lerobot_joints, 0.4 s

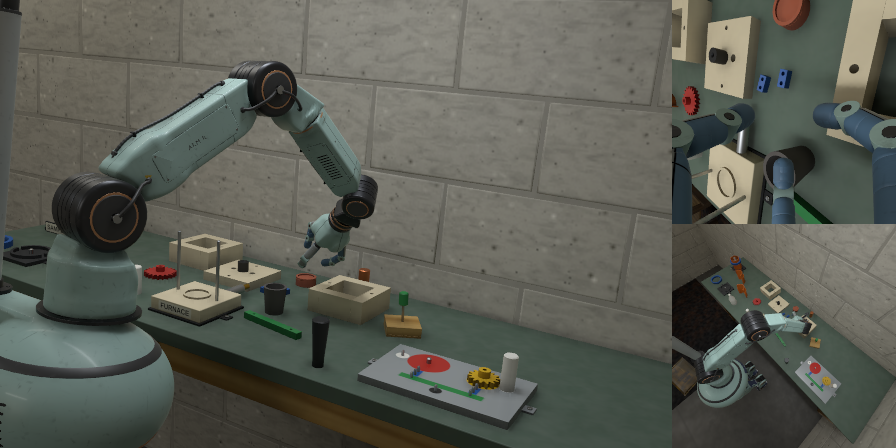R joints 18 44 85 -120 -55 -121, 606 -25 136, 30 62 -72, -35 -64 -69, 52, tips 0 -34 146, 29 17 147, -30 17 147. Torso joints 289. Base. Camera -798 -892 606, 84 49 -23, 51 -86 7
{"j1.pos": 18.2, "j2.pos": 44.5, "j3.pos": 85.2, "j4.pos": -120.4, "j5.pos": -55.4, "j6.pos": -121.1, "grip.pos": 37, "thumb_x.pos": 0.0, "thumb_y.pos": -33.9, "thumb_z.pos": 146.5, "index_x.pos": 29.5, "index_y.pos": 16.8, "index_z.pos": 146.6, "middle_x.pos": -29.6, "middle_y.pos": 16.7, "middle_z.pos": 146.5, "t1.pos": 289.4, "forward.pos": 0.0, "left.pos": 0.0, "turn_left.pos": 0.0}

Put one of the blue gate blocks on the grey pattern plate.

{"j1.pos": 11.5, "j2.pos": 52.5, "j3.pos": 72.8, "j4.pos": -126.3, "j5.pos": -61.8, "j6.pos": -123.0, "grip.pos": 37, "thumb_x.pos": 0.0, "thumb_y.pos": -33.8, "thumb_z.pos": 146.5, "index_x.pos": 29.8, "index_y.pos": 16.5, "index_z.pos": 146.4, "middle_x.pos": -29.7, "middle_y.pos": 16.8, "middle_z.pos": 146.5, "t1.pos": 289.4, "forward.pos": 0.0, "left.pos": 0.0, "turn_left.pos": 0.0}
